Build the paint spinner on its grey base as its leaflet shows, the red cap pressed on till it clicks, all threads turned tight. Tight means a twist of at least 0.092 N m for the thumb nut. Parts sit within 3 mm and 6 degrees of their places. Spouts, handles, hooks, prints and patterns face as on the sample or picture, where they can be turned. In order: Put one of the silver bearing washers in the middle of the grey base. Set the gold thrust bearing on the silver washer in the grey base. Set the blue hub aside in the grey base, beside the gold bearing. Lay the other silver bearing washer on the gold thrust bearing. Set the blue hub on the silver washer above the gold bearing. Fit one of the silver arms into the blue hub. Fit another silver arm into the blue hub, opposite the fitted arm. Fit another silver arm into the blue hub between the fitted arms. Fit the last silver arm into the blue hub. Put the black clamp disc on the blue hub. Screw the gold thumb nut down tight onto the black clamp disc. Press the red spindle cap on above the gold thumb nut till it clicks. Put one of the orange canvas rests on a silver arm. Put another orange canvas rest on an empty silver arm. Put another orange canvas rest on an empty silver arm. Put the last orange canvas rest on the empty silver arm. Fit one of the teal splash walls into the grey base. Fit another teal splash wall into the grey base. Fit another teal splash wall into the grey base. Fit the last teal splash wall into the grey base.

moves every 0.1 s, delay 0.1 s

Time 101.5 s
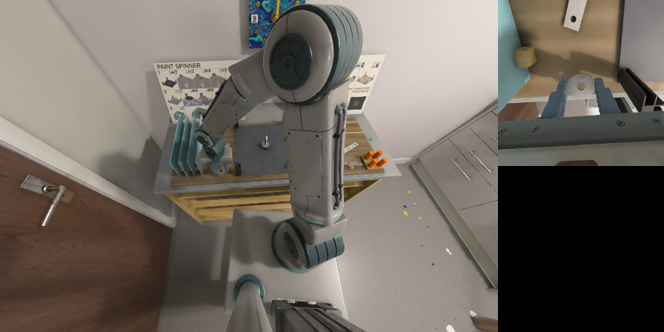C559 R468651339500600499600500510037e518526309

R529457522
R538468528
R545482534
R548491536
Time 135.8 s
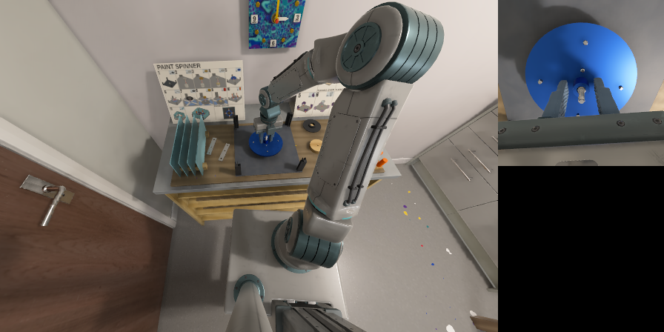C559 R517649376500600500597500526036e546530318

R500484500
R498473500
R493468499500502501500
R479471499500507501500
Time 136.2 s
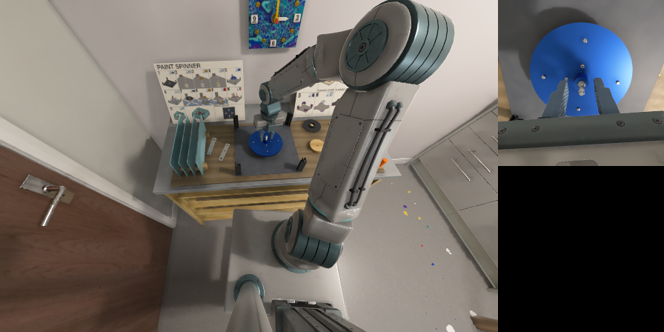C559 R517643376500600500597500526036e546528315

R465480498500512500500
R453494498500514500500
R449507497499516500500
R448515498499517500500e478512521
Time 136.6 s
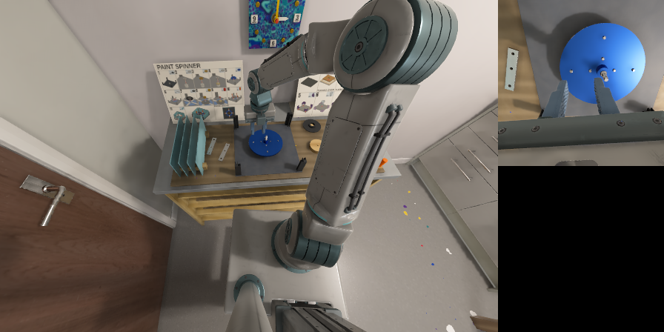C559 R505634375500600500599500512036e540525312

R449517498500517500500e476514521
R450518498500516500500
R453518497500515500500
R461518498500512500500
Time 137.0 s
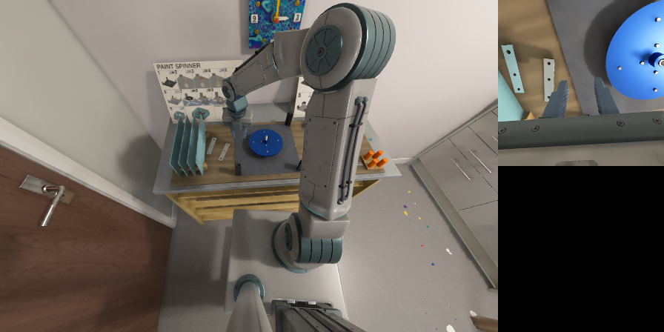C559 R484641374500600499599500489036e530530320

R469516498501510500500
R480513499501507500500
R488510500500504501500
R495506500
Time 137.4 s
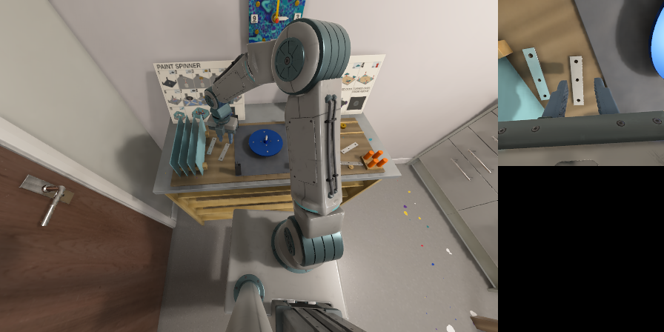C559 R471647373501600500597499475036e521535325

hold
hold
hold
hold
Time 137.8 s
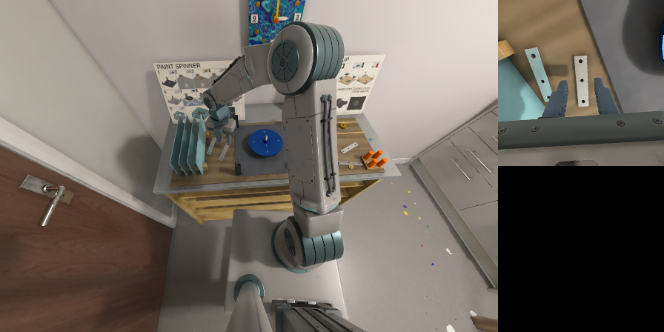C559 R470649373500600499597500474036e520536326

R500509500500501499500
R500518500500502499500
R500525500
R501524500501501500500
R501519499
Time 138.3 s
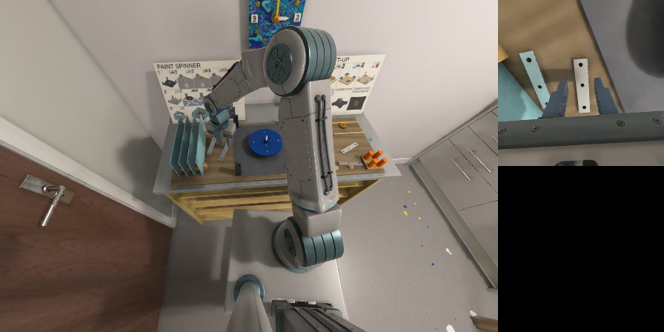C559 R470655373501600499596499472036e518538328

R500515499
R500508501
hold
hold
